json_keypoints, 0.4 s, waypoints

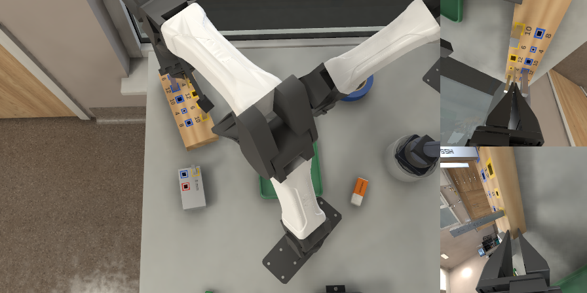R 363 250 35, 35 74 -58, -25 -52 -82, 17. L 481 231 114, 24 -19 -95, 44 90 -7, 3. Camera 161 441 812, 21 -20 -96, -72 -69 -1
{"right": {"points": [320.5, 161.6, 104.2, 367.4, 259.6, 49.9, 358.3, 240.5, 20.0]}, "left": {"points": [451.9, 254.0, 228.7, 485.8, 241.3, 113.7, 475.7, 220.7, 115.3]}}

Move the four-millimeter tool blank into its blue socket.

{"right": {"points": [320.4, 161.5, 104.2, 367.2, 259.2, 49.6, 358.3, 240.5, 20.2]}, "left": {"points": [459.2, 293.2, 226.8, 478.5, 274.4, 109.5, 470.2, 256.5, 112.7]}}
